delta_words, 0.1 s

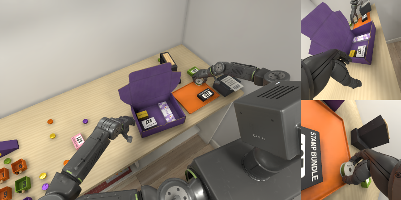R 315 842 812, 6 97 25, -96 -1 26, 41, tips 13 14 104, 18 68 105, 3 69 104, -11 62 102, -23 64 92. L -112 732 391, 0 100 0, -38 0 -92, 60, tips 12 -3 105, 17 -75 105, 3 -75 105, -10 -76 102, -23 -77 91. Base. Camera 865, -1 79 62, 100 2 0

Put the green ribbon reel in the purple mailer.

R right 2 up 20 away 1 tipaway 0 close 15t501519496i499486498m501494500r500499500l500499500 L away 1 open 1t500501500i500500500m500500500r500500500l500501500 B500500500
